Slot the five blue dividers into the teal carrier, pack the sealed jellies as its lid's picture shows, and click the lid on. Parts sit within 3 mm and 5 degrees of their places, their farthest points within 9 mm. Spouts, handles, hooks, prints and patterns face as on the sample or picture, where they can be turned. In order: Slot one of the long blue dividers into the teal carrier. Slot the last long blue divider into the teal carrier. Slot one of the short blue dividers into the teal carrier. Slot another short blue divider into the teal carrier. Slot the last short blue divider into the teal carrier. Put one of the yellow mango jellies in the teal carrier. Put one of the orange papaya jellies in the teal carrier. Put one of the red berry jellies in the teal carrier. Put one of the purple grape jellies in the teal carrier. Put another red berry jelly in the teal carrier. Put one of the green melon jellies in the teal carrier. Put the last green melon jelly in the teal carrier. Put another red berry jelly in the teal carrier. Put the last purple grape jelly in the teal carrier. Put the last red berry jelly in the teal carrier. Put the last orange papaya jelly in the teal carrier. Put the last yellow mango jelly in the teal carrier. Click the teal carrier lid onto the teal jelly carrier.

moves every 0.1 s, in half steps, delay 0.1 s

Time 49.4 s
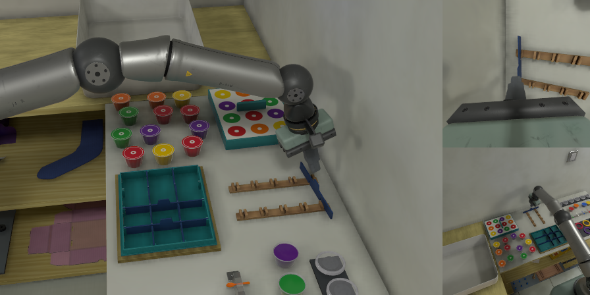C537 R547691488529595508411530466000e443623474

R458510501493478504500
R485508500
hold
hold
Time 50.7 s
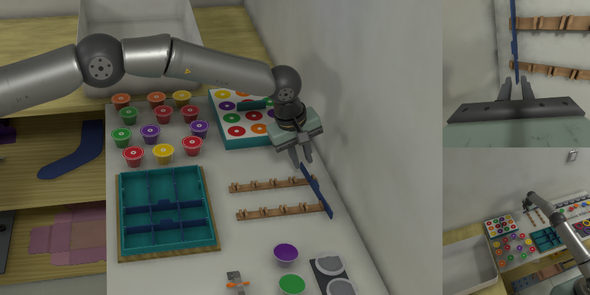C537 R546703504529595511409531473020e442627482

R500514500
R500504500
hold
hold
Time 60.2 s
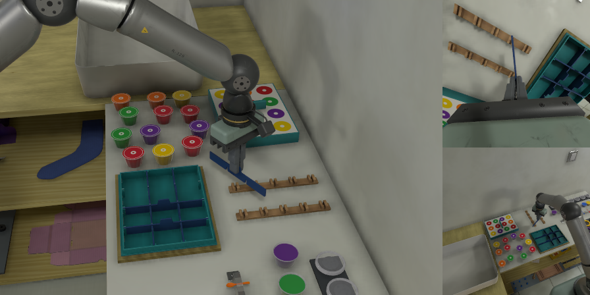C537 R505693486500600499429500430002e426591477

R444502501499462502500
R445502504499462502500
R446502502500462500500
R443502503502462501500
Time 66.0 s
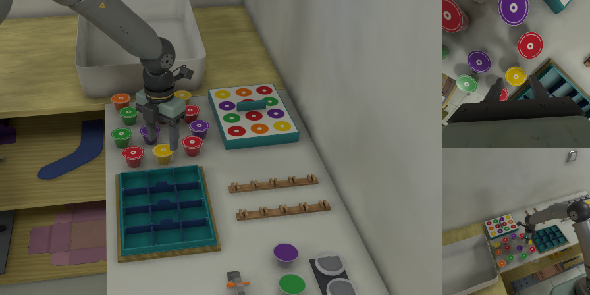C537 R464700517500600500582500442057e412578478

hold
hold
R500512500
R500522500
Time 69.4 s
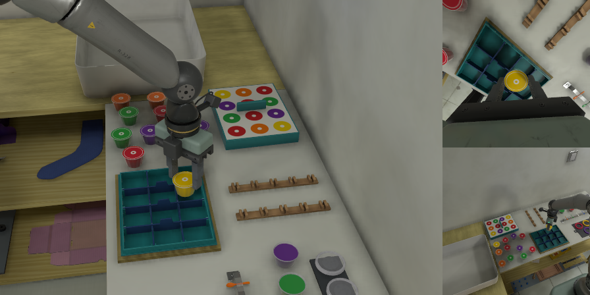C537 R480690469500600500582500442051e411574455

R527530422
R519548445
R512556472
R503550490
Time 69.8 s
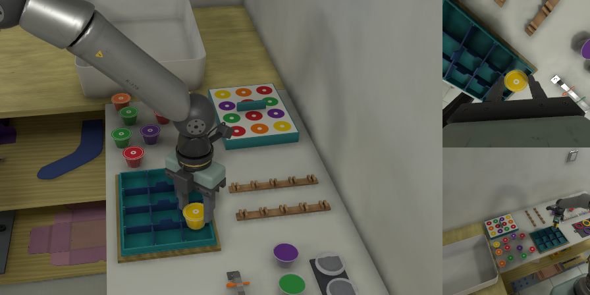C537 R486697454500600500582500442051e416579447

R499536502
R499520502
R500508500
hold
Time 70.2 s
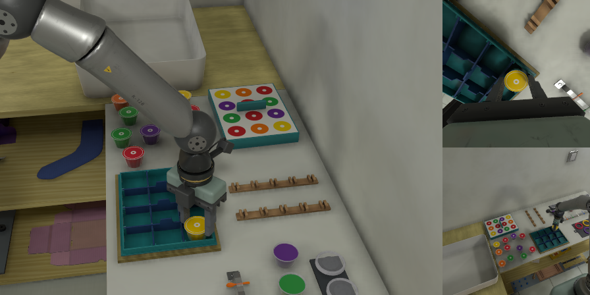C537 R486704454500600500582500442051e420583447

hold
R500500500500500500505
hold
hold
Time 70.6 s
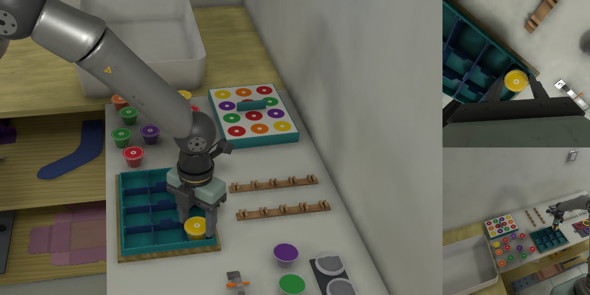C537 R486704454500600500582500442056e421583446

hold
R500492500
R500476500
R495462519
R488454553
R480462582
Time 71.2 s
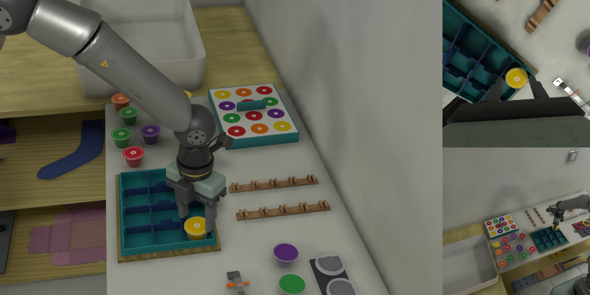C537 R486700455500600500582500442056e418581447

R474482596
R472496602
R473500607
R473500607
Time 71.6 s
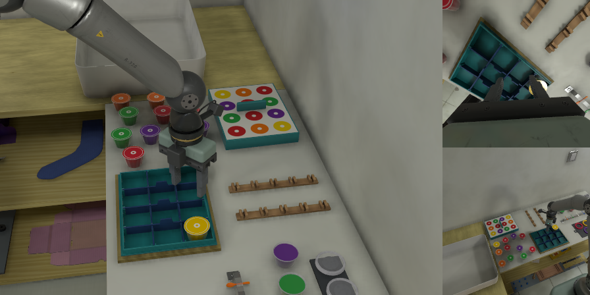C537 R480694475500600499582500442056e414577457

R474500605
R472500604
R472500604
R473500607
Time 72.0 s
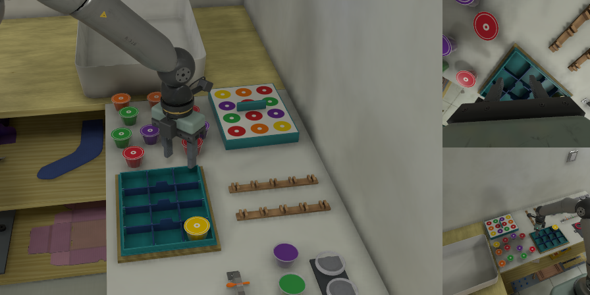C537 R474695501500600499582500442056e413577471

R474500605
R472502604
R471500606
R473500607
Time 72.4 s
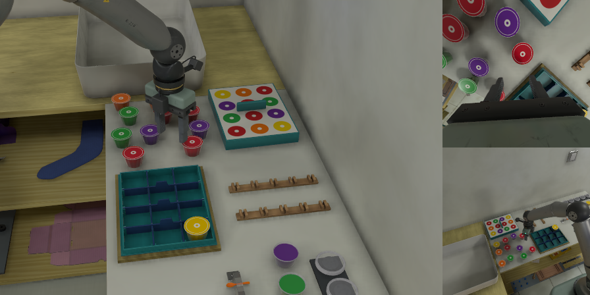C537 R467695524500600499582500442056e412579483

R474502605
R474500605
R472500604
R472500604
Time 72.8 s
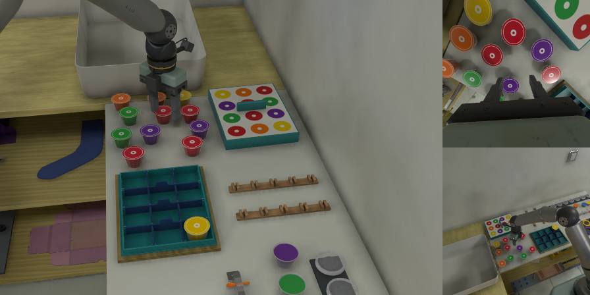C537 R462695548500600499582500442056e411584496

R474502605
R475506601
R475514591
R482522566
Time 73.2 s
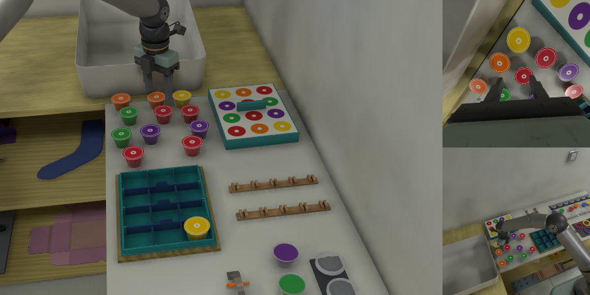C537 R456695568500600499582500442056e410590505

R492526535
R499518510
R500508500
hold
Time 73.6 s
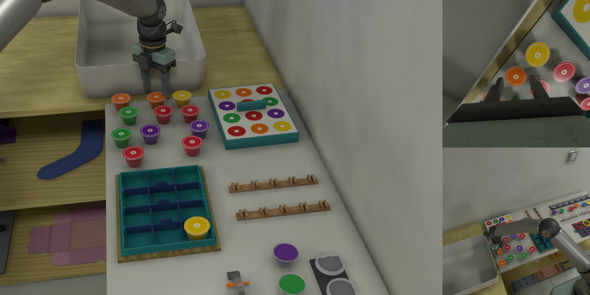C537 R454700577500600499582500442056e411596512

hold
hold
R500510500502500501500
R499522502
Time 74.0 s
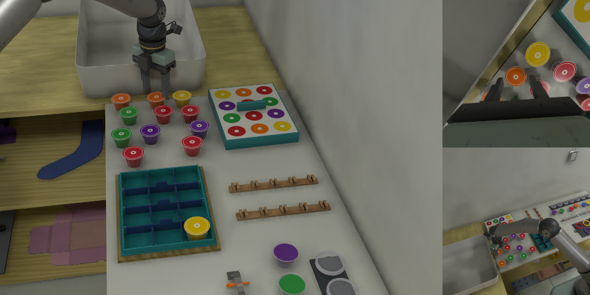C537 R454700577500600500582500442056e411596512

R499526502
R500520500
R500510500
hold
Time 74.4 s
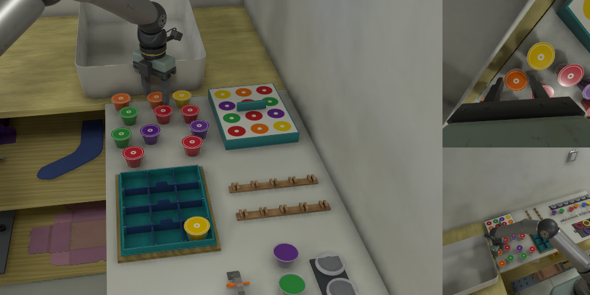C537 R454705577500600500582500442056e412598513

hold
hold
R500500500502500499497
R500500500502500499496
R501500498500500500500
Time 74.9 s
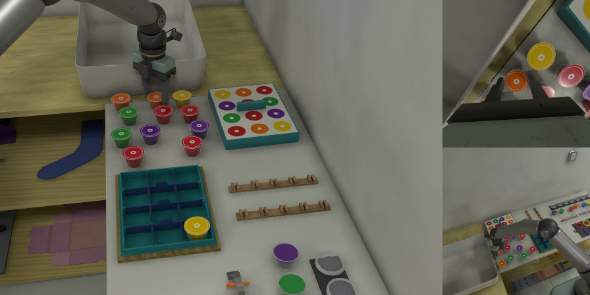C537 R454705577500600501582500442052e412598513

R500500500499500502497
hold
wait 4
R500498500
R500484500
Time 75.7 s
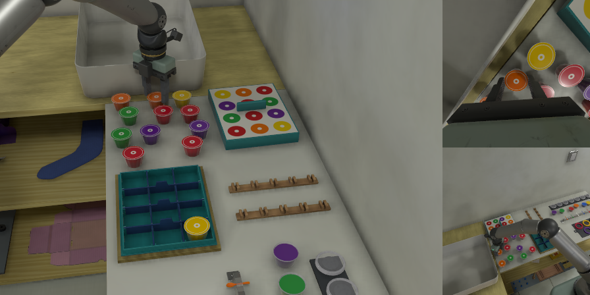C537 R454705577500600501582501442050e412598512

R501466498
R502442486
R505428468
R509442436
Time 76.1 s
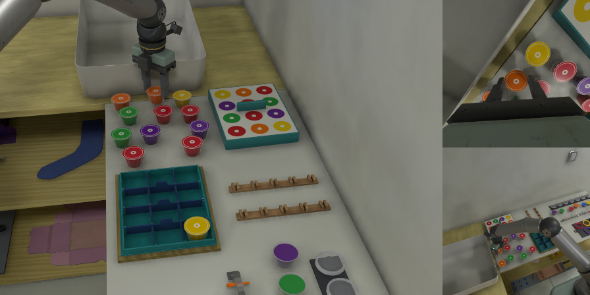C537 R454696575500600501582501442050e409591508

R512470410498500499500e496450437
R516488397
R514494394
R514498394
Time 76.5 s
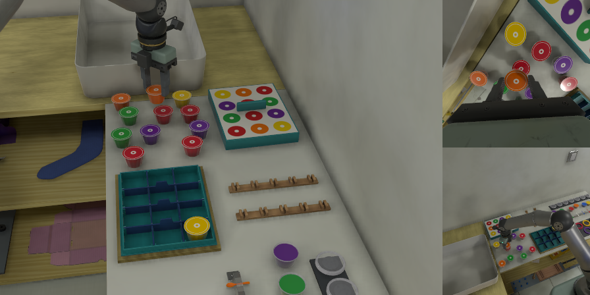C537 R456690558500600500582500442050e409583497

R514500394
R514500394
R514500394
R516498397
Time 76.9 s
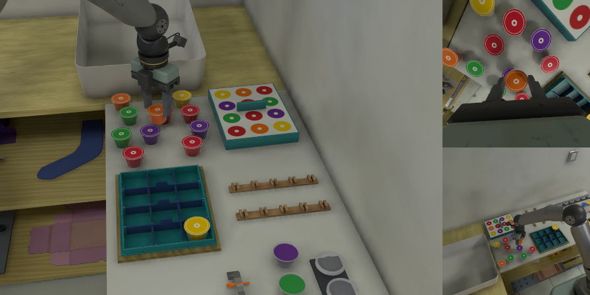C537 R460689535500600501582500442050e408576484

R516498397
R514498394
R514500394
R516500395
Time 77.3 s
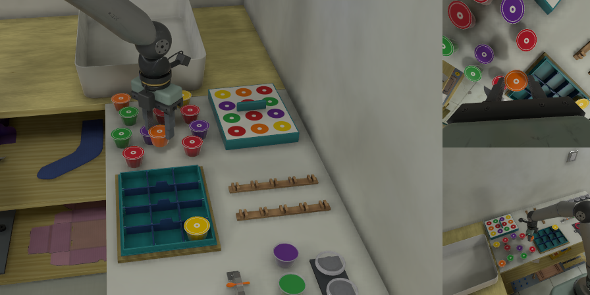C537 R463689512500600501582500442050e406572473

R516500395
R514498394
R514498394
R514500394
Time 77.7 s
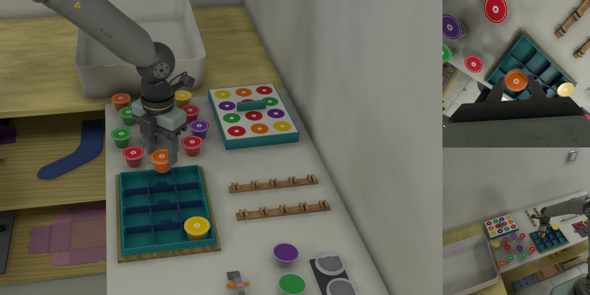C537 R466689488500600501582500442050e404569462

R516500395498500499500
R516502397
R515508400
R511528416
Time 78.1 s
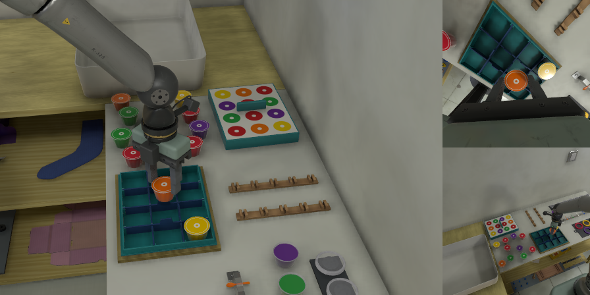C537 R469689465500600500582500442050e404569453

R508548440
R504556470
R501552490
R500538500
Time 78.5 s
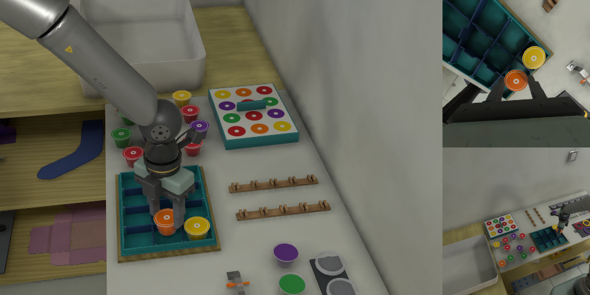C537 R471698451500600500582500442050e409574447

R500522500
hold
R499500502
hold
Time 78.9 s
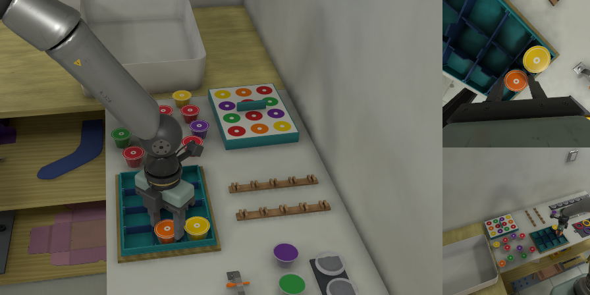C537 R471704451500600500582500442050e413576446

hold
R500500500500500500505
hold
hold
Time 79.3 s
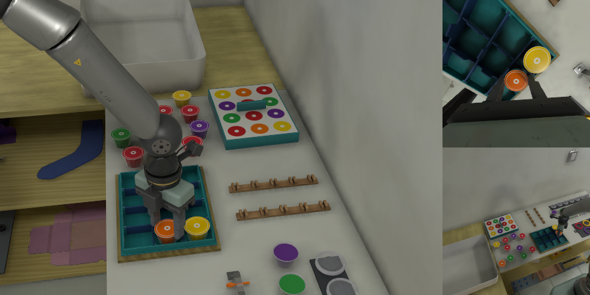C537 R471704451500600500582500442055e413576447

hold
R500498500
R500484500
R498466506
R487458534
